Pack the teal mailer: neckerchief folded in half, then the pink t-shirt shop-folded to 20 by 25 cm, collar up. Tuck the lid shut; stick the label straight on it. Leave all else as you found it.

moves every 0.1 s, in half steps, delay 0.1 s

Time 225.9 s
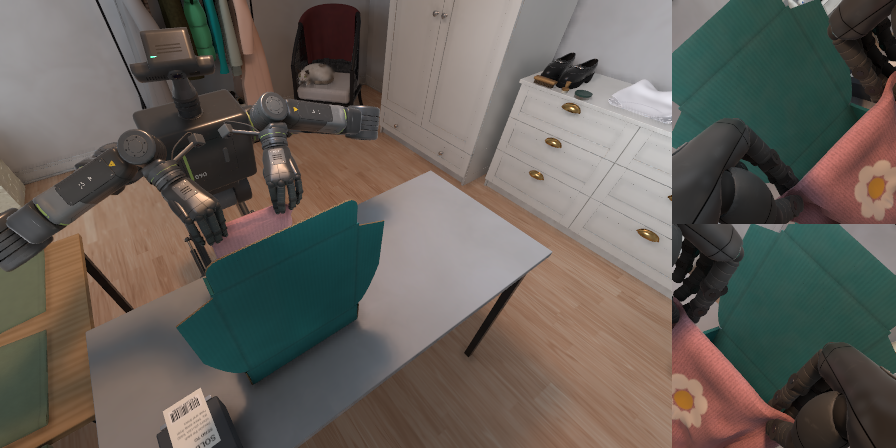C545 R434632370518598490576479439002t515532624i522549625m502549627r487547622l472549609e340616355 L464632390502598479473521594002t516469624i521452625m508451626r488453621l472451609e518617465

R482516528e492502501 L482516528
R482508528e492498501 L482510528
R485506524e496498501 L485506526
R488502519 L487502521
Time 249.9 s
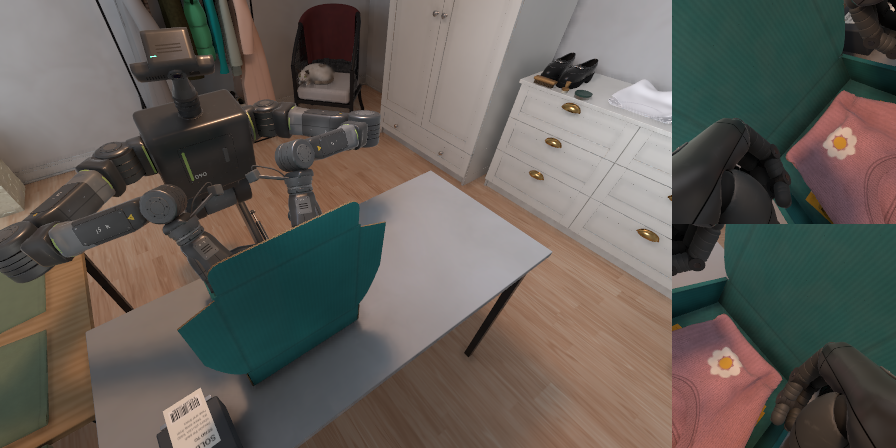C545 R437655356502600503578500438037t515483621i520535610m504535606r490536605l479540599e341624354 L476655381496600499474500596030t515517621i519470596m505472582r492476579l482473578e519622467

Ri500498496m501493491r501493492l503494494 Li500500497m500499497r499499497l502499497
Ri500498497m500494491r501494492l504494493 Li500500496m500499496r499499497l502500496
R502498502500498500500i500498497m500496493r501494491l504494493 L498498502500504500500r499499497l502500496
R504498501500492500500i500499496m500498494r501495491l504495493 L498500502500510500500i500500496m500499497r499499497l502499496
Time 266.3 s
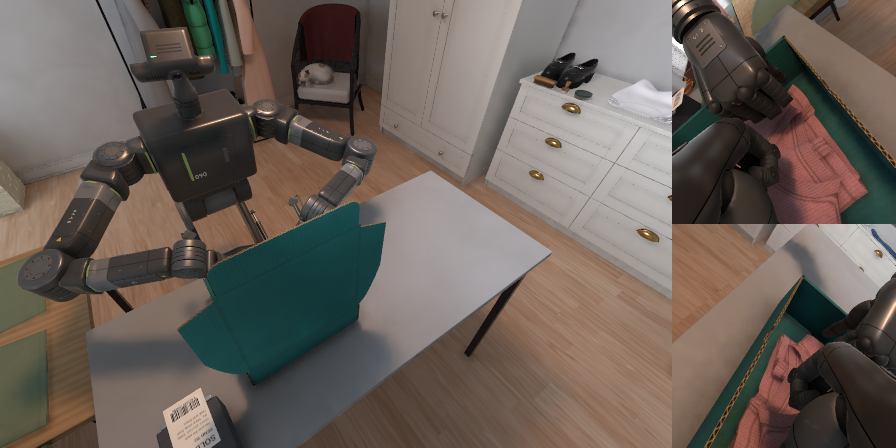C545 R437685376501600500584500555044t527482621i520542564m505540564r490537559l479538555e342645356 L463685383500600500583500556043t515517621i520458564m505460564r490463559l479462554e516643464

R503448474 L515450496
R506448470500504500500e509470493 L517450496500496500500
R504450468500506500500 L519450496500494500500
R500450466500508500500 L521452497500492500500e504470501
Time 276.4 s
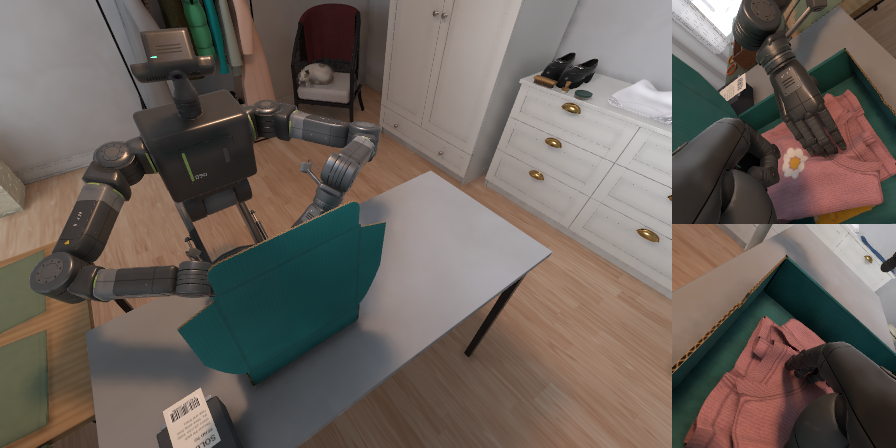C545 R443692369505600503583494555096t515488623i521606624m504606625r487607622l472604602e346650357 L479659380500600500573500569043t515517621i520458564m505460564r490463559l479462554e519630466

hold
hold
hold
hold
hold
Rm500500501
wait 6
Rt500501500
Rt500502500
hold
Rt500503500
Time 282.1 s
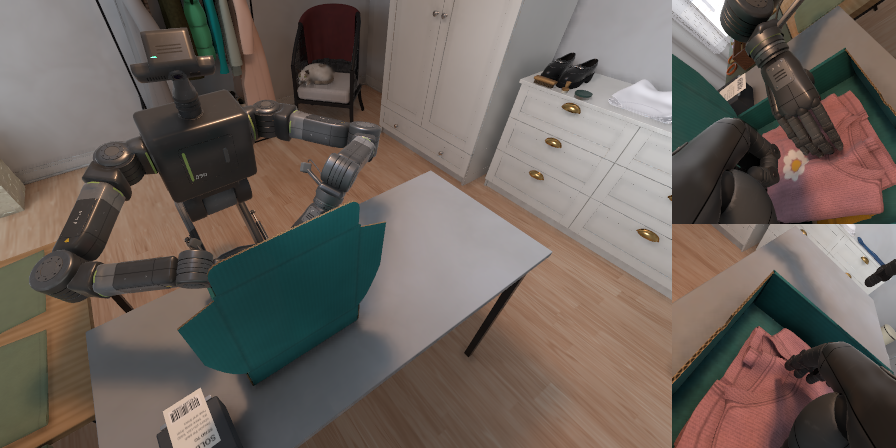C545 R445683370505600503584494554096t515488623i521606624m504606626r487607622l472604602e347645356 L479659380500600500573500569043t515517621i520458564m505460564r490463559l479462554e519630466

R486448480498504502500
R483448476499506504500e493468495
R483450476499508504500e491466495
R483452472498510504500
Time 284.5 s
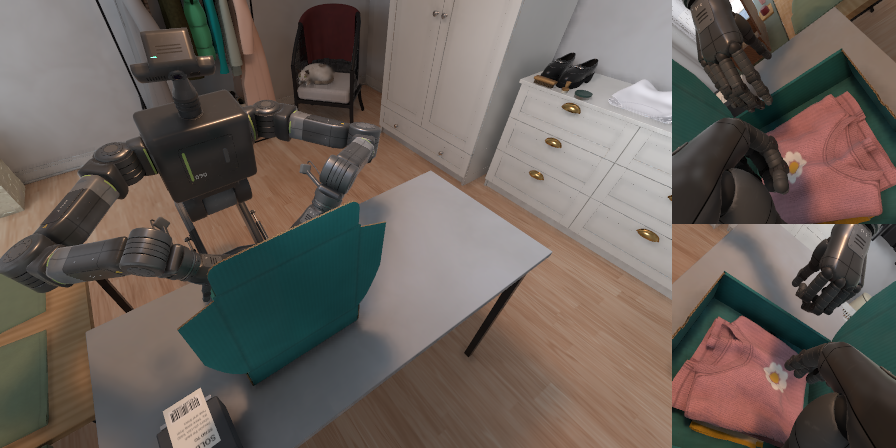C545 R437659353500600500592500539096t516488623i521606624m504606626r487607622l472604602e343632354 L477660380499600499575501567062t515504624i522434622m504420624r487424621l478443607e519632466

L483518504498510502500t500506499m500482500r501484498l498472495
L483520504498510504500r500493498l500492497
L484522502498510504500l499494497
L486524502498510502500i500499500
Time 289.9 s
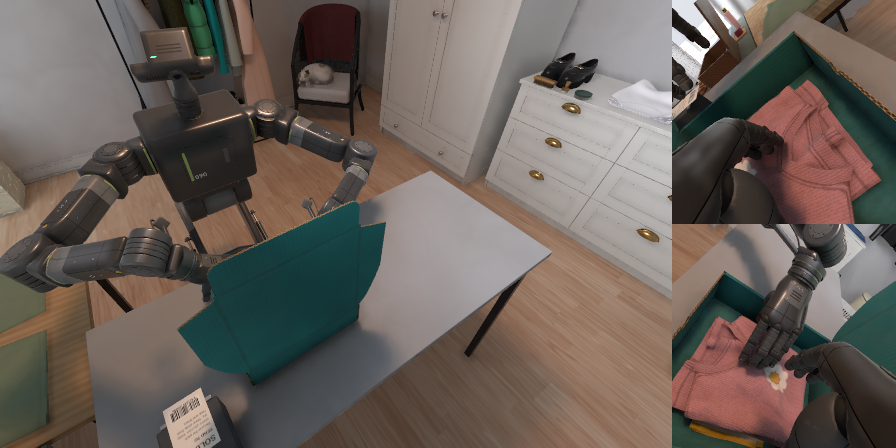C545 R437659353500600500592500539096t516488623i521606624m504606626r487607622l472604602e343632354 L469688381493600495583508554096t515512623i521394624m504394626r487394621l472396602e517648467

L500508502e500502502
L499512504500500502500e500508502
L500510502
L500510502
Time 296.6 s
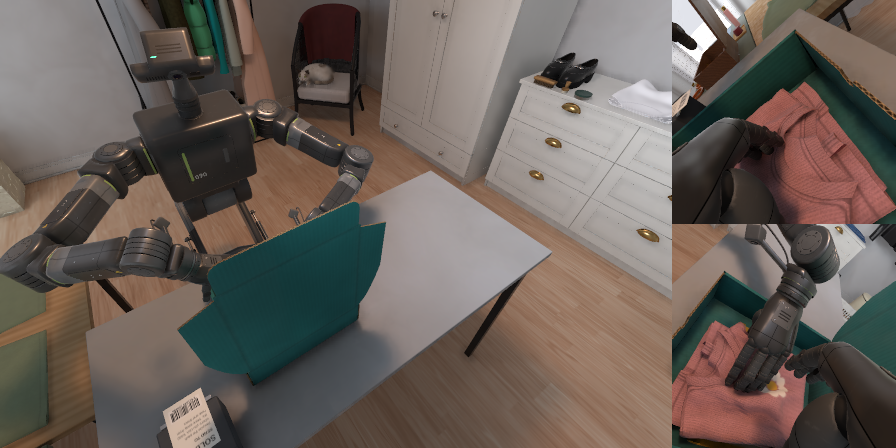C545 R437659353500600500592500539096t516488623i521606624m504606626r487607622l472604602e343632354 L460692376493600495583509555096t515512623i521394624m504393625r487394621l472396602e513650461

hold
L498498502
L498498504498496500500
L496498503498492500500
L497498506500490500500
L495498505500490500500
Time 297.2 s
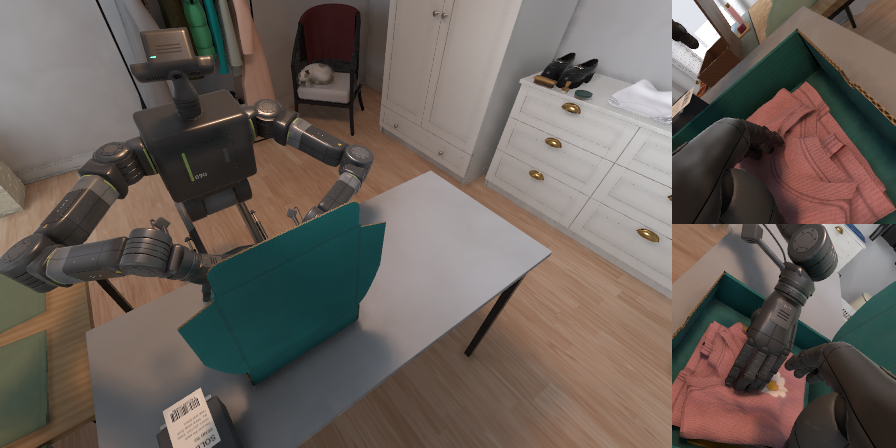C545 R437659353500600500592500539096t516488623i521606624m504606626r487607622l472604602e343632354 L459692377493600494580509559096t515512623i521394624m504393625r487394621l472396602e514650462

L495498505500488500500
L495498507500488500500m499500500
L495498507500488500500
L495498505500488500500
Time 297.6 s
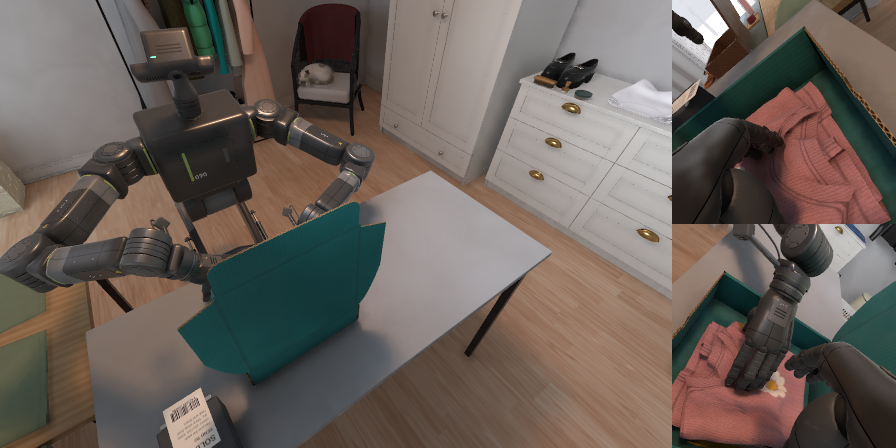C545 R437659353500600500592500539096t516488623i521606624m504606626r487607622l472604602e343632354 L459692378494600494575509565096t515512623i521394624m504393625r487393621l472396602e515649464

L495498505500490500500
L495498505500490500500e503492504
L495498505500492500500
L498498504500494500500
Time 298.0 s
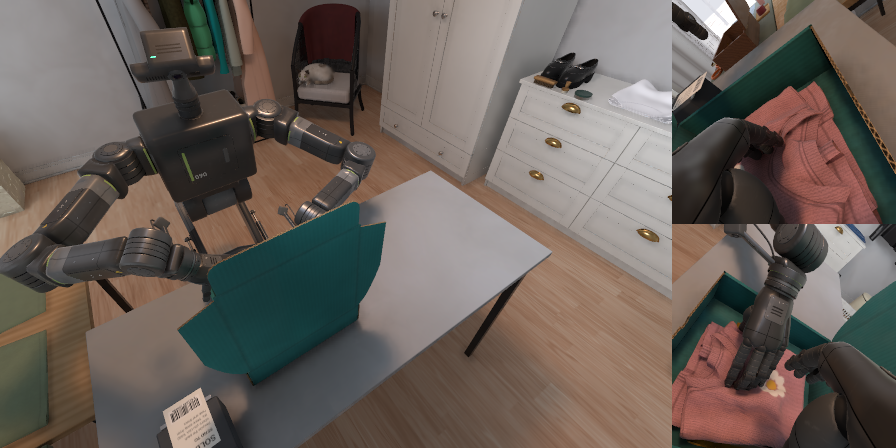C545 R437659353500600500592500539096t516488623i521606624m504606626r487607622l472604602e343632354 L458692378494600493571509570096t515512623i521394624m504393625r487393621l472396602e516648465

hold
hold
hold
L500488502
L500476502
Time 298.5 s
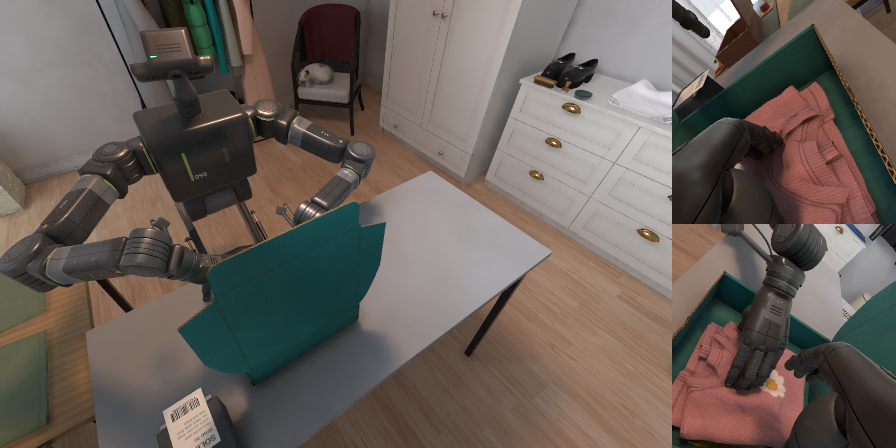C545 R437659353500600500592500539096t516488623i521606624m504606626r487607622l472604602e343632354 L458691378494600494570509571096t515512623i521394624m504393625r487393621l472396602e516648465

L500466502
L500462502
L502456502502500498500m501500500
L508452501502502498500
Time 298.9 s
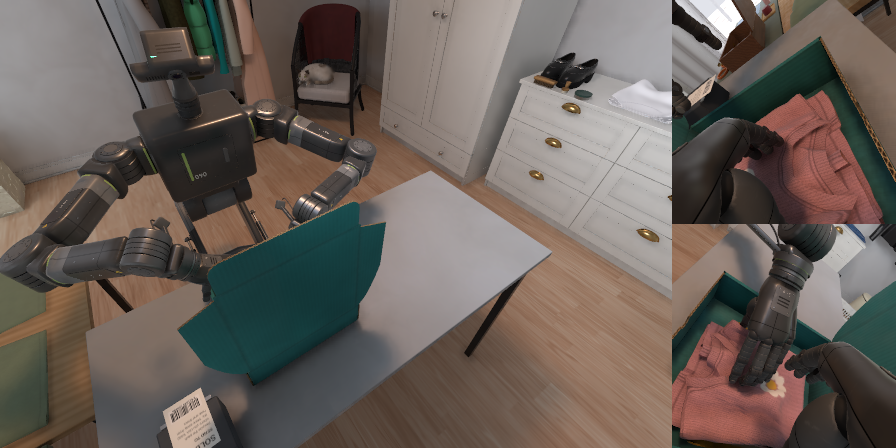C545 R437659353500600500592500540096t516488623i521606624m504606626r487607622l472604602e343632354 L458684378494600494570509571096t515512623i521394624m504393625r487393621l472396602e516645465

L518450504504504497500
L528448506504504497500
L535448507504504497500
L539450507502502496500
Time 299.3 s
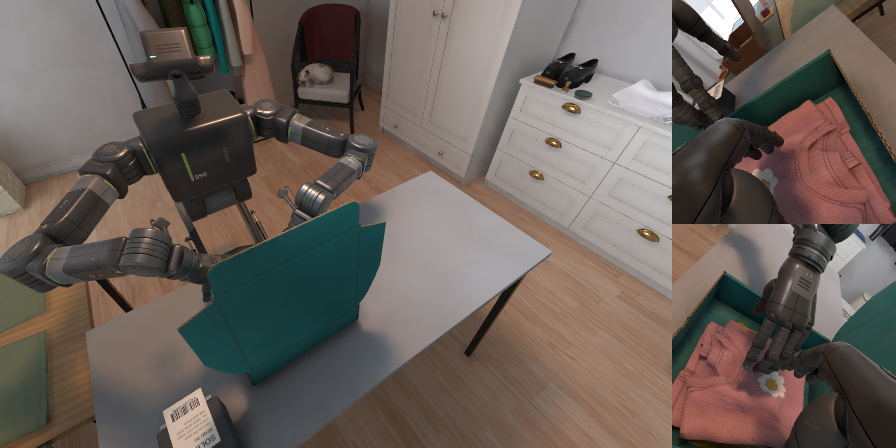C545 R437659353500600500592500539096t516488623i521606624m504606626r487607622l472604602e343632354 L463675379496600497572505569096t515512623i521394624m504393625r487393621l472396602e517640464

L539450507502502496500e507468505
L538454505502502496500
L536458505502500496500
L536462505
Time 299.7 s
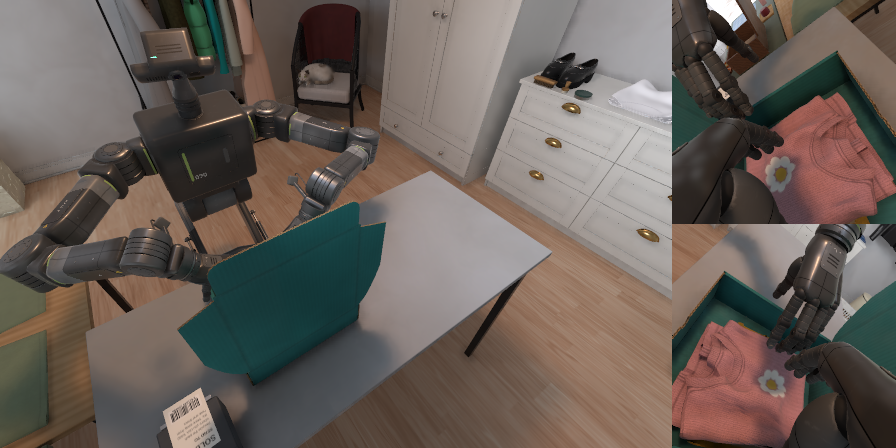C545 R437659353500600500592500540096t516488623i521606624m504606626r487607622l472604602e343632354 L471666380499600498573502569096t515512623i521394624m504393625r487393621l472396602e518634466

L534466504502500498500
L530468504
L526474503502500498500
L520480503
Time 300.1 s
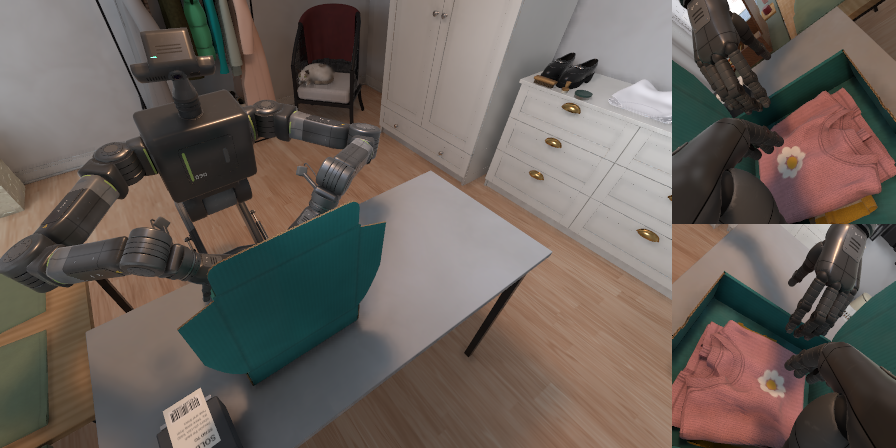C545 R437659353500600500592500539096t516488623i521606624m504606626r487607622l472604602e343632354 L477660380499600500573501569096t515512623i521394624m504393625r487393621l472396602e519631466

L512488502
hold
hold
hold
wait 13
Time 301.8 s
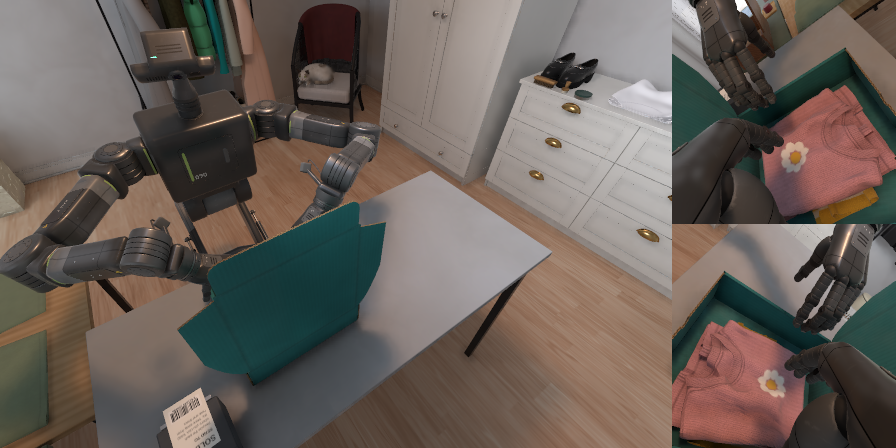C545 R437659353500600500592500539096t516488623i521606624m504606626r487607622l472604602e343632354 L479659380500600500573500569096t515512623i521394624m504393625r487393621l472396602e519631466

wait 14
Ri501504498m500505499r500504499l499502499
Ri502506498m500510498r499510497l498503498
Ri502506497m500510497r498510496l498503498
Ri501508496m500510497r498510496l498503498
Ri501507496m500510496r499509495l498503498
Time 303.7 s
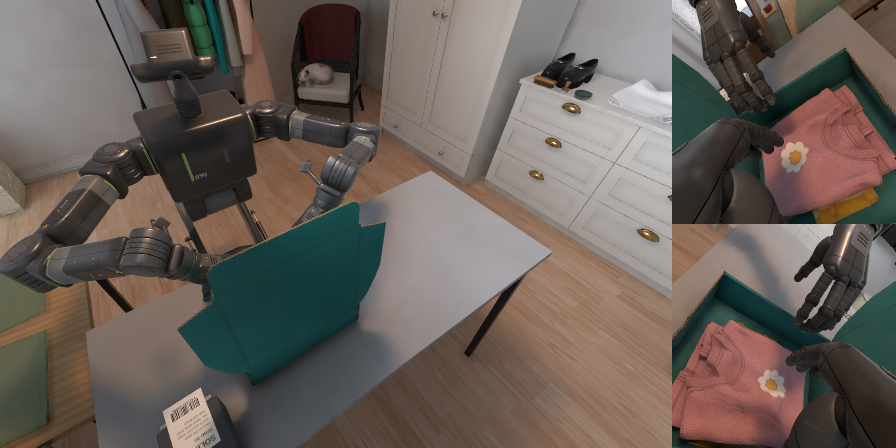C545 R437659353500600500592500539096t515488623i523613621m504617623r486618618l470606601e343632354 L479659380500600500573500569096t515512623i521394624m504393625r487393621l472396602e519631466

Ri501509495m500510496r499509495
Ri501509495m500508497r499509495l499503498
Ri501509495m500505498r500506496
Ri500507495m500504499r500504498
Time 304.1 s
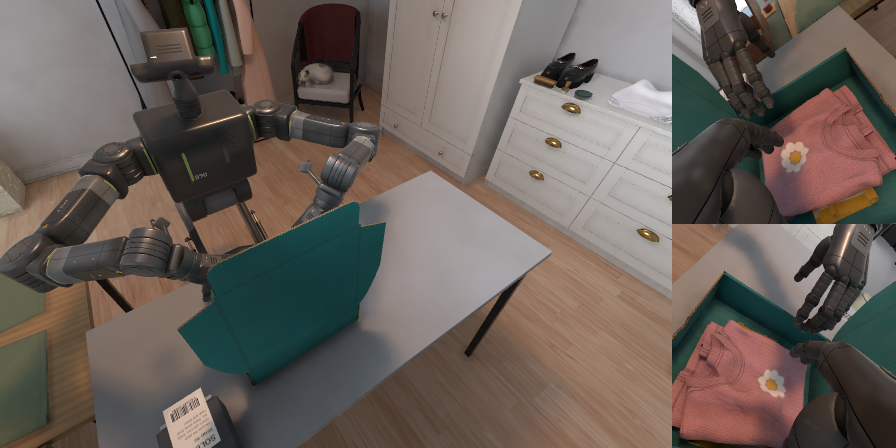C545 R437659353500600500592500539096t516488623i524625614m504628619r485629612l468609599e343632354 L479659380500600500573500569096t515512623i521394624m504393625r487393621l472396602e519631466

Ri500504497m500503499l499503498
Ri500503497m500503499l499503498
Ri500504497m500503499
Rm500503499l499503498
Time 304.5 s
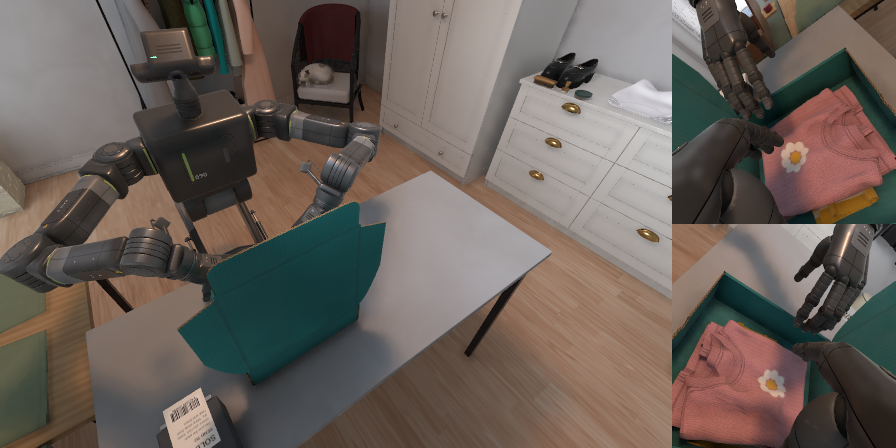C545 R437659353500600500592500539096t516488623i524627613m504632618r485630611l467612597e343632354 L479659380500600500573500569096t515512623i521394624m504393625r487393621l472396602e519631466

R504502501500498500500m500503499
R514508502500494498500i501503498l499503498
R522516501502492498500l499503498
R528522500502490498500i500501499l500502498
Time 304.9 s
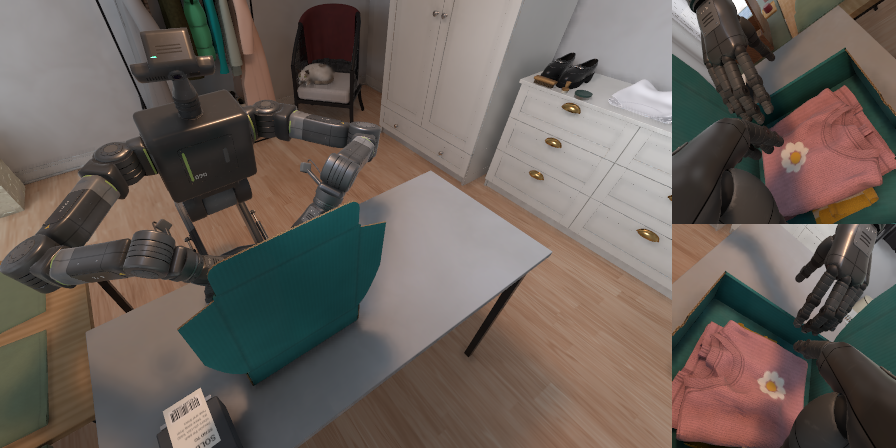C545 R440660353501600500591499542096t516488623i524630610m504635617r485630611l466615594e346633354 L479659380500600500573500569096t515512623i521394624m504393625r487393621l472396602e519631466

R528530500502488498500l500502498
R526536499501486496500i500499501l500501499
R520538499501488496500i500499501
R514540500500490498500
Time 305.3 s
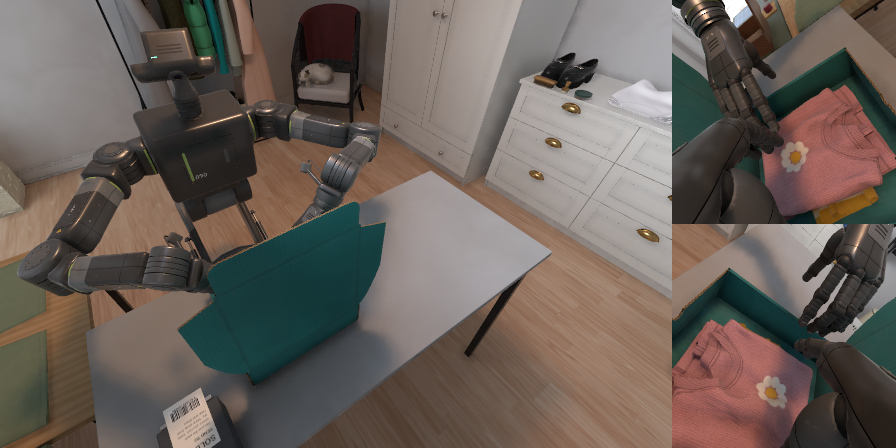C545 R445668353503600502586497550096t516488623i524630611m504635617r485630611l466617593e352638354 L479659380500600500573500569096t515512623i521394624m504393625r487393621l472396602e519631466

R508540501500492500500e512514503
R506540503500494500500i500501499
R504536502500496500500
R502532502500496500500
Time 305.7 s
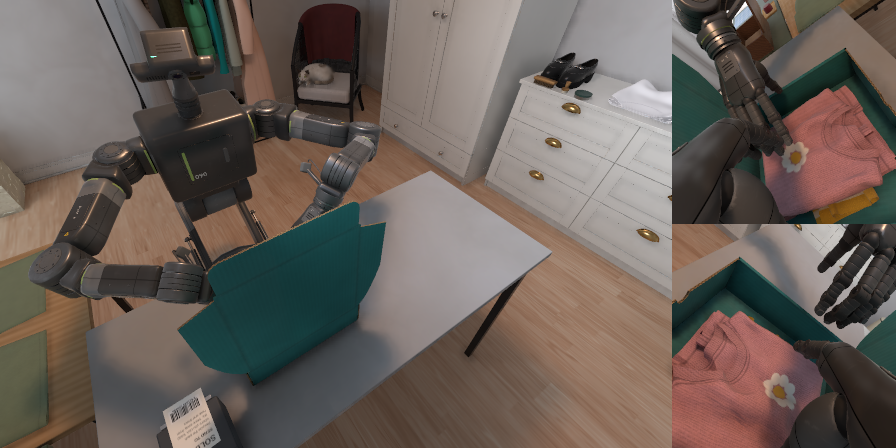C545 R447676353503600502584497554096t516488623i524628612m504635617r485630611l466617593e353641355 L479659380500600500573500569096t515512623i521394624m504393625r487393621l472396602e519630467

R500522502i500503498
hold
R498500502i500502498
Ri500499500
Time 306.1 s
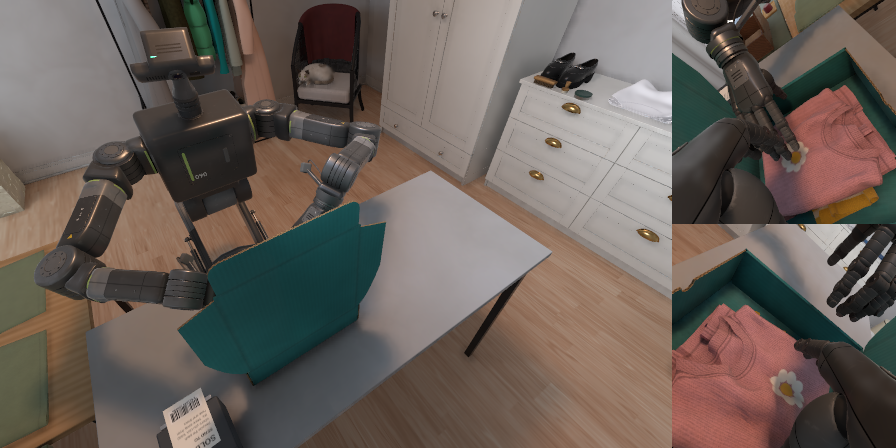C545 R447679353502600502583497555096t516488623i524631610m504635617r485630611l466617593e354642355 L479659380500600500573500569096t515512623i521394624m504393625r487393621l472396602e519630466

Ri500498501
Ri500499501
R500502502i500499501
R500506502
R500510502i500500501
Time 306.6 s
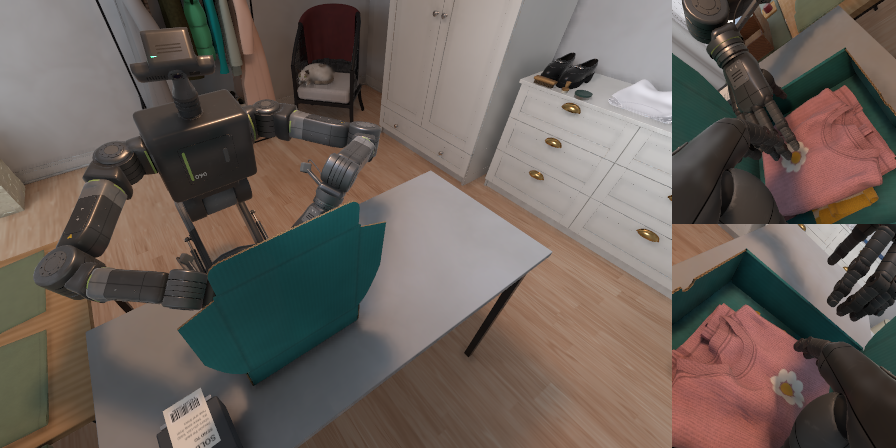C545 R447679353502600502584497555096t516488623i524629611m504635617r485630611l466617593e354643355 L479659380500600500573500569096t515512623i521394624m504393625r487393621l472396602e519630466

R498510502
R498512502
R498510502i500502499
R500510502
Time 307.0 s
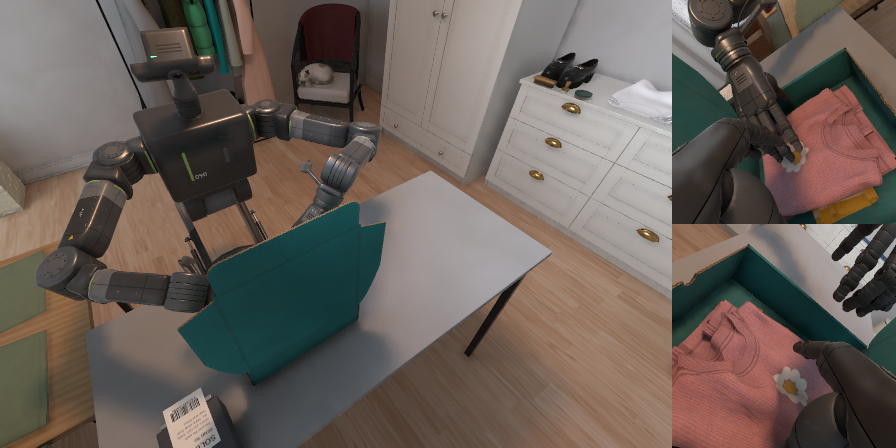C545 R447682353502600502584497555096t516488623i524628613m504635617r485630611l466617593e353644355 L479659380500600500573500569096t515512623i521394624m504393625r487393621l472396602e519630466

R500510502
R498512502i500499500
R498510500i500499501
R498510500
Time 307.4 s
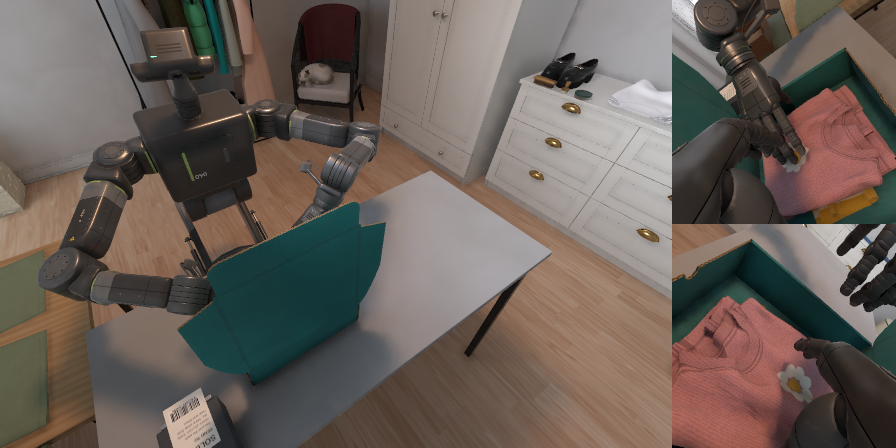C545 R447685353502600502583497555096t516488623i524629611m504635617r485630611l466617593e353645356 L479659380500600500573500569096t515512623i521394624m504393625r487393621l472396602e519630466

R500510502498500498500
R500510502
R500510502i500500499
R498510502
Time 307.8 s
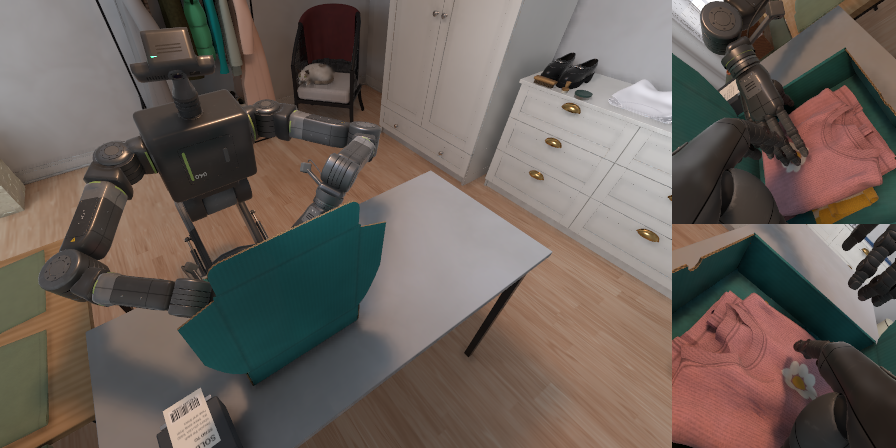C545 R447687353503600502583496555096t516488623i524629611m504635617r485630611l466617593e353647356 L479659380500600500573500569096t515512623i521394624m504393625r487393621l472396602e519630466

R498510502i500502498
R498510502
R500510502i500504497
R500510502
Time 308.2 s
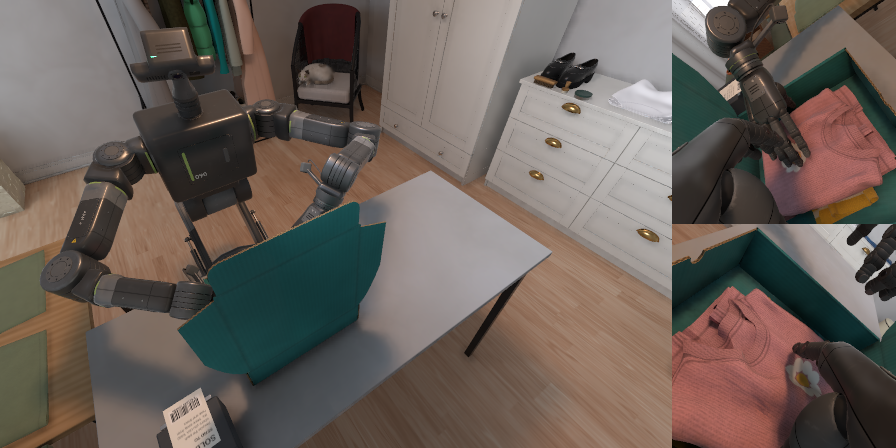C545 R447690353503600502583496555096t516488623i524627613m504635617r485630611l466617593e353648356 L479659380500600500573500569096t515512623i521394624m504393625r487393621l472396602e519630466

R500508502
hold
hold
R498498500
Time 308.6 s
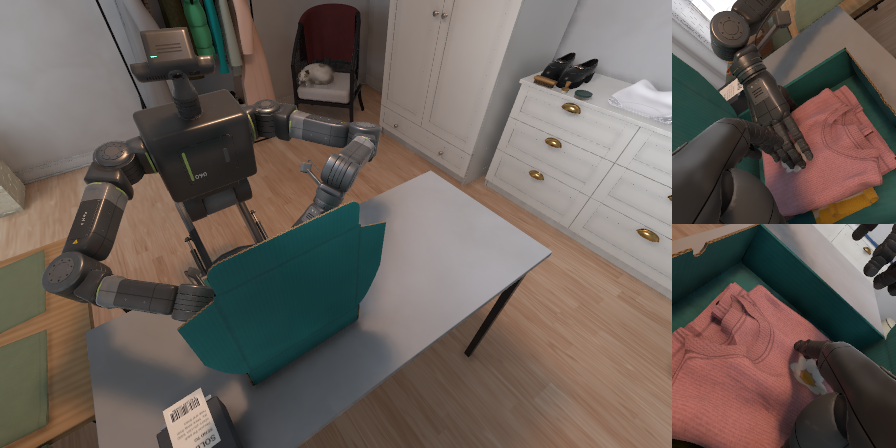C545 R447691353503600502583496555096t516488623i524630611m504635617r485630611l466617593e353649357 L479659380500600500573500569096t515512623i521394624m504393625r487393621l472396602e519630466

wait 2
R500498502
R499498504
R499498508
R498498512
R498498516
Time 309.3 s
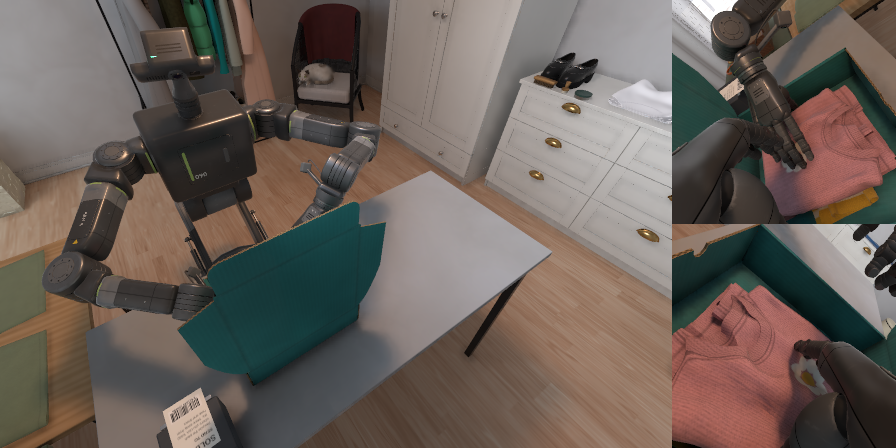C545 R447691354503600502583496555096t516488623i524630611m504635617r485630611l466617593e353649357 L479659380500600500573500569096t515512623i521394624m504393625r487393621l472396602e519630466

R500498518
R499498520
R499498522e498494498
R497498522
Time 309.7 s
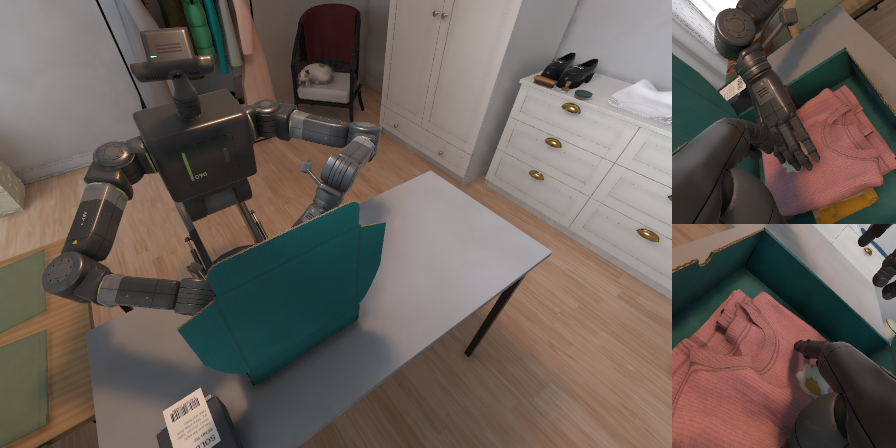C545 R447692358503600501583496555096t516488623i524630611m504635617r485630611l466617593e352649356 L479659380500600500573500569096t515512623i521394624m504393625r487393621l472396602e519631466

R497498522502502500500
R497498524
R499498526
R499496526
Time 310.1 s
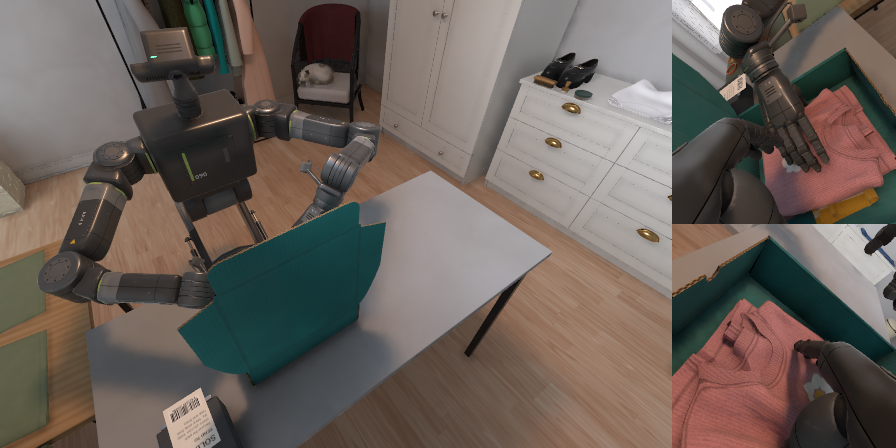C545 R447691362503600502584496554096t515488623i524630611m504635617r485630611l466617593e351649356 L479659380500600500573500569096t515512623i521394624m504393625r487393621l472396602e519631466

R499498526
R497498524
R497498524
R497498524
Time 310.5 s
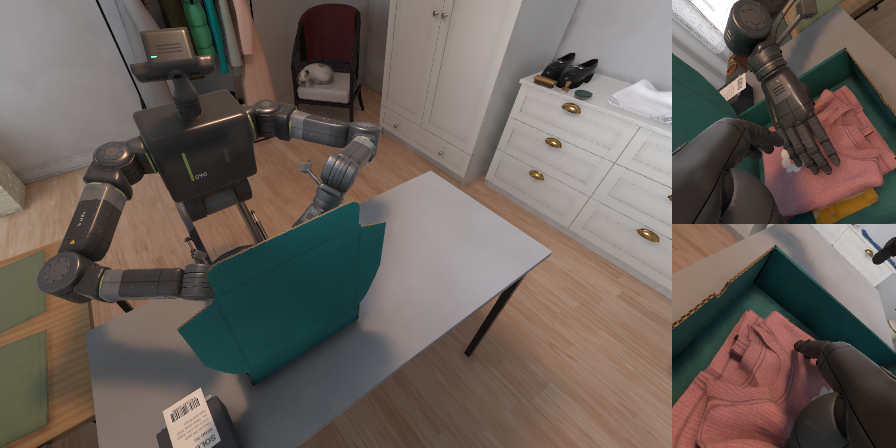C545 R447691367503600502584496554096t515488623i524630611m504635617r485630611l466617593e350649356 L479659380500600500573500569096t515512623i521394624m504393625r487393621l472396602e519631466

R497498524
R495498524
R495498522
R495498520
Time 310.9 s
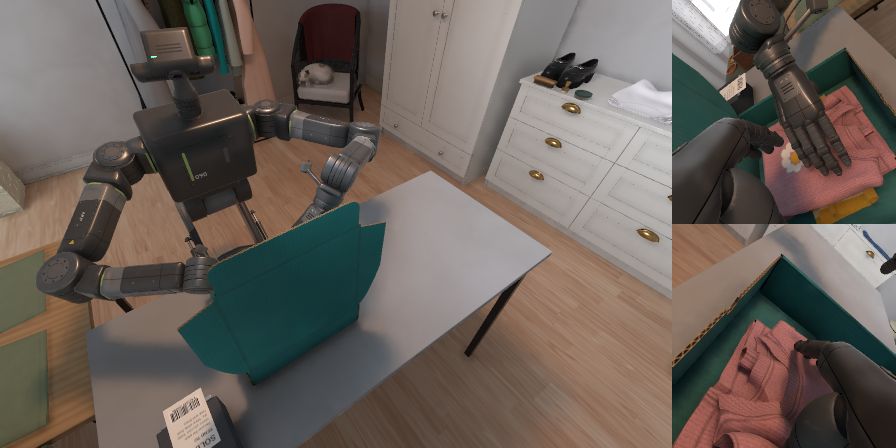C545 R446691371503600502584496554096t515488623i524630611m504635617r485630611l466617593e349649357 L479659380500600500573500569096t515512623i521394624m504393625r487393621l472396602e519631466

R498498518
R496498518
R496498516
hold
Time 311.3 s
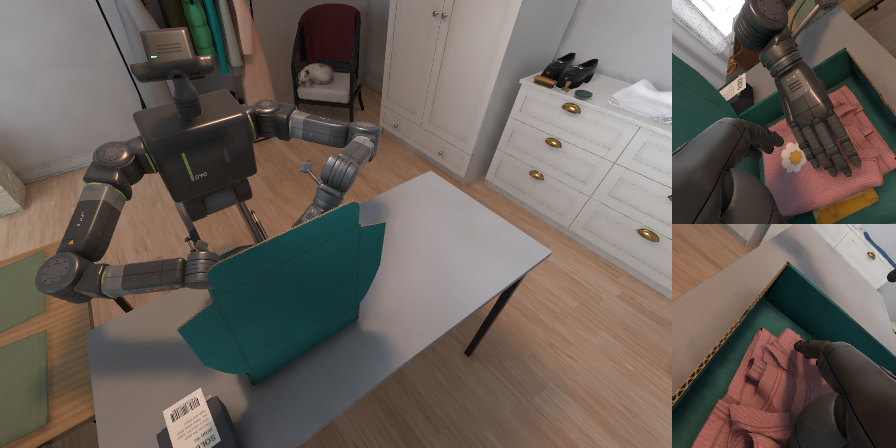C545 R445691374503600502584496554096t515488623i524630611m504635617r485630611l466617593e348650357 L479659380500600500573500569096t515512623i521394624m504393625r487393621l472396602e519631466

hold
hold
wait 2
R500488502
R500476502498498500500
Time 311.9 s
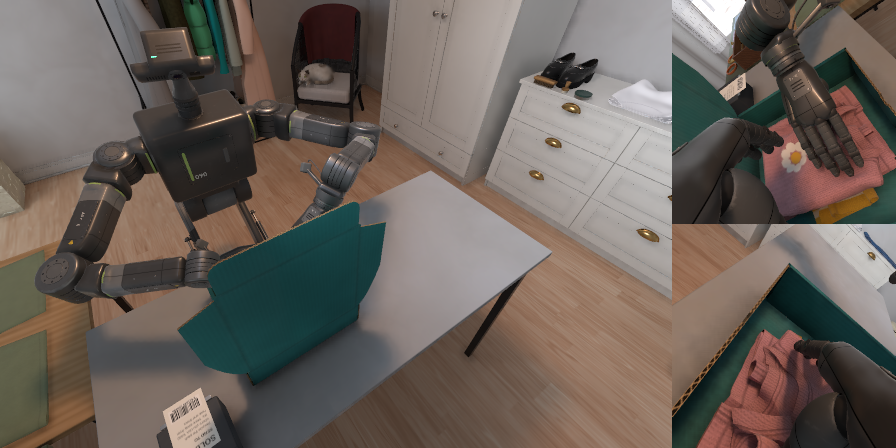C545 R445691374503600502584496554096t515488623i524630611m504635617r485630611l466617593e348650357 L479659380500600500573500569096t515512623i521394624m504393625r487393621l472396602e519631466

R498464502
R496460499
R497454496
R495452491500502502500e501472494
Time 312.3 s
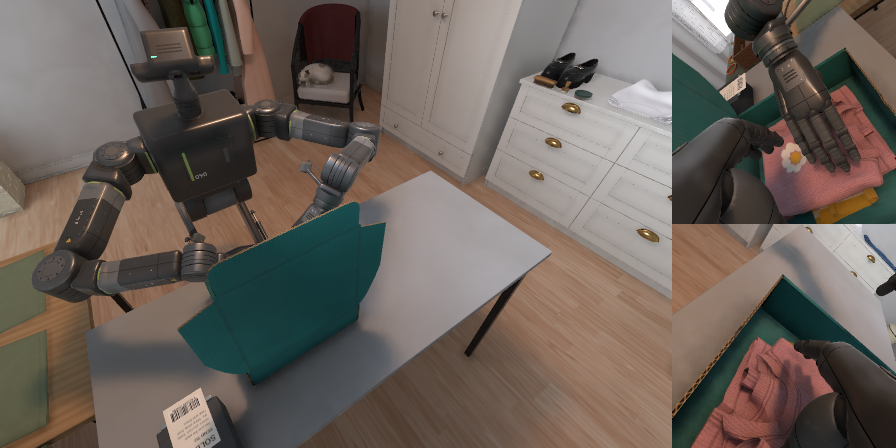C545 R445684374503600501583497555096t516488623i524630611m504635617r485630611l466617593e349646356 L479659380500600500573500569096t515512623i521394624m504393625r487393621l472396602e519631466

R490452483500506502500e495468493
R485452474498508502500
R482452465500508502500
R483450460500508502500
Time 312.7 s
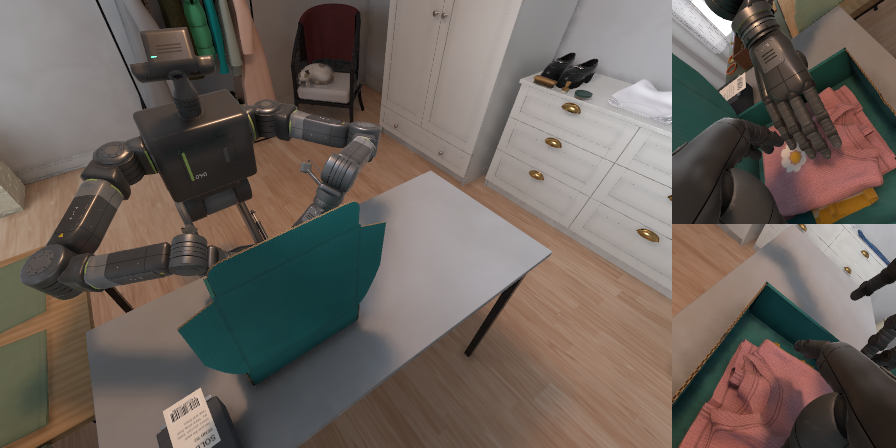C545 R443674369502600501586498551096t516488623i524630611m504635617r485630611l466617593e347640355 L479659380500600500573500569096t515512623i521394624m504393625r487393621l472396602e519631466

R483452460500508502500
R485454462498508502500
R486458464498510502500
R488462466498510502500
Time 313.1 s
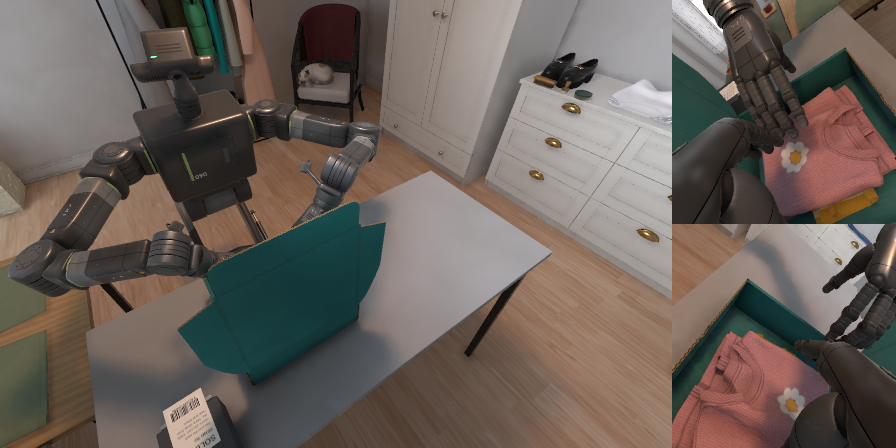C545 R440666361501600500589499546096t516488623i524630611m504635617r485630611l466617593e345636354 L479659380500600500573500569096t515512623i521394624m504393625r487393621l472396602e519631466

R488466470500508500500
R489470472500508502500
R491476475
R494480481498504500500
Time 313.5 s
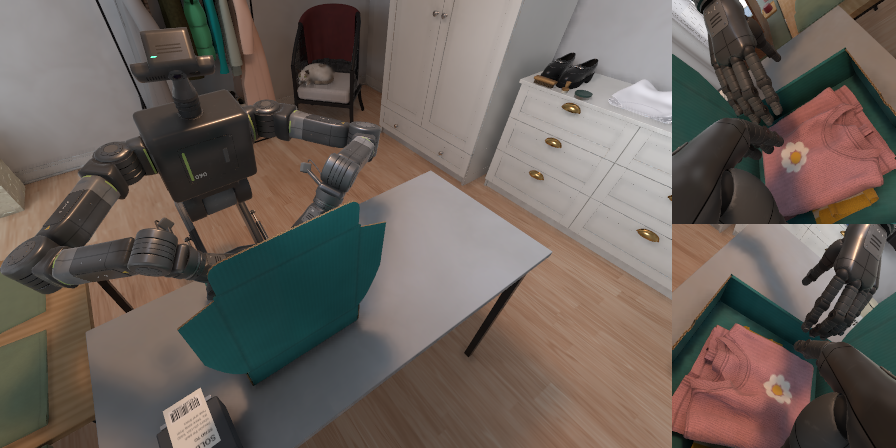C545 R438660355500600500591500541096t516488623i524630611m504635617r485630611l466617593e344633354 L479659380500600500573500569096t515512623i521394624m504393625r487393621l472396602e519631466

R495488489
R496492498500502500500
hold
R500498502
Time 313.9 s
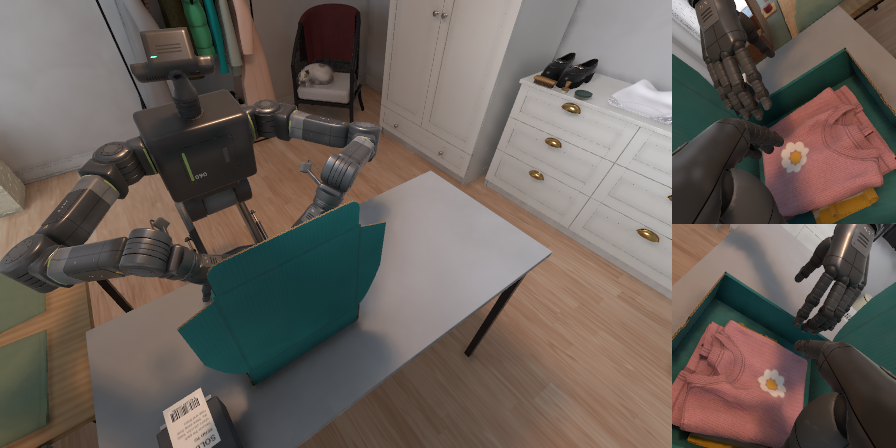C545 R437658353500600500592500540096t516488623i524630611m504635617r485630611l466617593e344633354 L479659380500600500573500569096t515512623i521394624m504393625r487393621l472396602e519631466

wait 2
B499500500
B490500500
B475500499
B463501499
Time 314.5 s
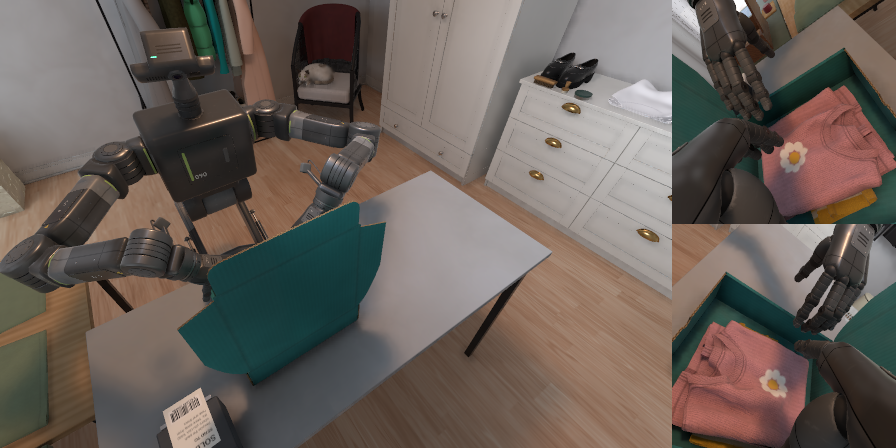C545 R436660355499600501592500540096t516488623i524630611m504635617r485630611l466617593e341633358 L477660383499600501573500569096t515512623i521394624m504393625r487393621l472396602e517631470

B461501499
B470500499
hold
hold
